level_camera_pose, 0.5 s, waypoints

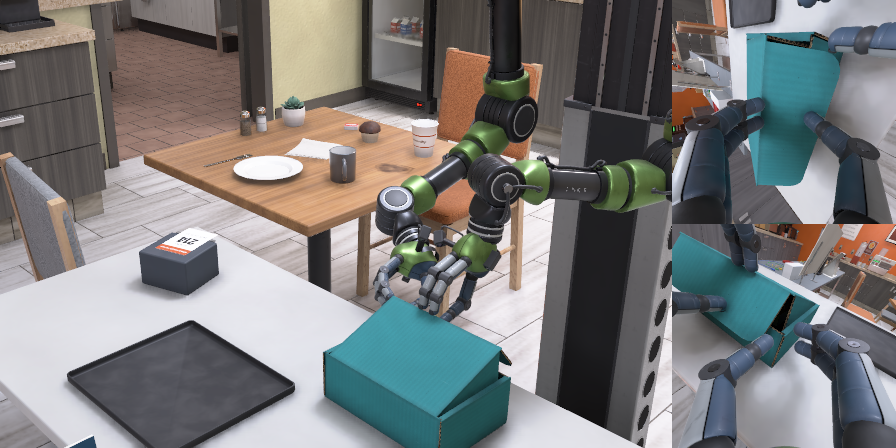R 104 725 1306, -31 24 -92, -91 -36 21, 22, tips 0 -20 145, 12 19 146, -12 19 147. L 163 698 1228, -56 66 -50, 45 75 48, 43, tips 0 31 146, 12 -29 146, -12 -30 147. Base. Camera 825, 0 40 92, 100 1 0
R526681576469524408409464521022t500500500i500500500m500500500 L541675557444566450545575548043t500500500i500500500m500500500 B500500500

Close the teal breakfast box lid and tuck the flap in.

R520678577466524409411460523023t500499501 L539680553447569451546572552041t500499500m500502500
